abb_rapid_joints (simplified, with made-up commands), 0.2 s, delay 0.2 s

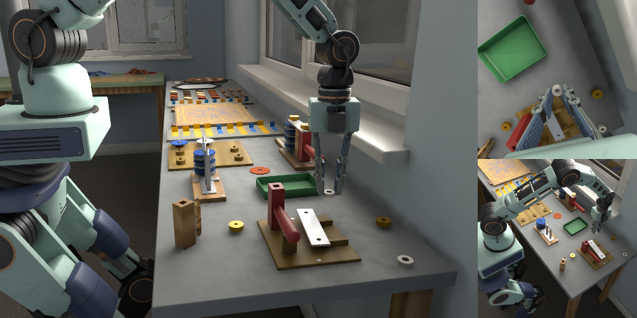R joints 25 51 18 87 -20 44 -76, 580 -124 58, 1 0 -100, 97 -24 1, 23. Torso joints 336. Base. Camera 268 -857 384, 15 93 -33, 99 -16 -1
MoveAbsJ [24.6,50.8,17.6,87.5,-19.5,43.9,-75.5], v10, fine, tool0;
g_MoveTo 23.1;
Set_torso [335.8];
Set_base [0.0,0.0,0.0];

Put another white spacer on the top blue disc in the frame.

MoveAbsJ [24.2,37.4,20.8,100.7,-17.9,44.9,-74.7], v300, fine, tool0;
g_MoveTo 18.3;
Set_base [0.0,0.1,0.0];
